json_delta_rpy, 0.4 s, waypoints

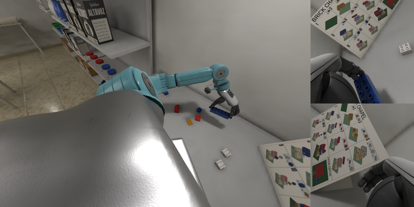R 469 -300 238, 0 0 -100, 96 29 0, 51, tips 15 14 124, 21 80 125, 4 79 125. L 514 338 131, 0 1 -100, -67 74 0, 90, tips 15 5 125, 24 -100 126, 7 -99 125. Base. Head 78 49. Camera 91 76 584, 14 65 -75, 98 -21 0

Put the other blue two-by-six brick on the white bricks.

{"right": {"position": {"x": -0.1, "y": 0.0, "z": 0.2}, "thumb": {"thumb_x": -0.1, "thumb_y": -0.8, "thumb_z": -0.4}, "index": {"index_x": 0.0, "index_y": 0.5, "index_z": 0.1}, "middle": {"middle_x": 0.0, "middle_y": 0.2, "middle_z": 0.0}}, "left": {"position": {"x": -100.7, "y": -16.4, "z": -0.8}, "rotation": {"roll": -0.2, "pitch": 0.0, "yaw": -28.0}, "grip": 0.78, "thumb": {"thumb_x": 1.3, "thumb_y": -39.1, "thumb_z": -0.2}, "index": {"index_x": -1.0, "index_y": 18.1, "index_z": 2.8}, "middle": {"middle_x": -1.0, "middle_y": 20.8, "middle_z": -1.0}}, "base": {"forward": 0.0, "left": 0.1, "turn_left": 0.0}}
